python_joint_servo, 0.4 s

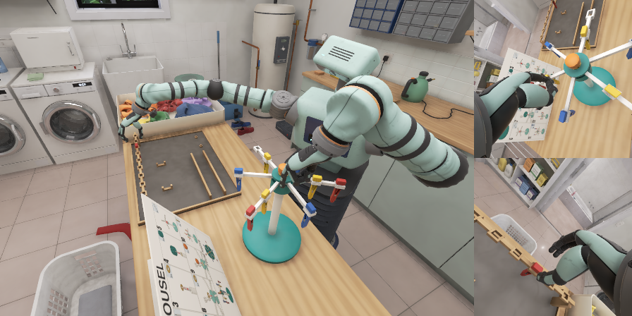R joints 79 86 -64 51 108 -69 31, 595 -633 133, 0 0 -100, 90 -43 0, 42, tips 12 12 105, 18 66 105, 4 66 106. L joints 113 44 -53 62 145 -128 34, 560 105 306, -15 27 -95, -47 83 31, 0, tips 28 -65 79, 24 -92 102, 4 -34 54. Torso joints 199. Base. Camera 932 212 647, -62 -51 -60, -65 76 2
right.servo_j([1.382, 1.495, -1.116, 0.892, 1.878, -1.197, 0.541])
right.gripper.move(0.042)
right.move_thumb(0.012, 0.012, 0.105)
right.move_index(0.018, 0.066, 0.105)
right.move_middle(0.004, 0.066, 0.106)
left.servo_j([1.964, 0.764, -0.926, 1.078, 2.527, -2.242, 0.600])
left.gripper.move(0.000)
left.move_thumb(0.028, -0.065, 0.079)
left.move_index(0.024, -0.092, 0.102)
left.move_middle(0.004, -0.034, 0.054)
torso.move(0.199)
base.move(0.000, 0.000, 0.000)

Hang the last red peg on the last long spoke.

right.servo_j([1.338, 1.511, -1.180, 0.950, 1.871, -1.093, 0.563])
right.gripper.move(0.026)
right.move_thumb(0.012, 0.020, 0.105)
right.move_index(0.018, 0.059, 0.105)
right.move_middle(0.004, 0.057, 0.106)
left.servo_j([1.964, 0.765, -0.925, 1.079, 2.527, -2.242, 0.600])
left.move_thumb(0.028, -0.065, 0.080)
left.move_middle(0.004, -0.033, 0.055)
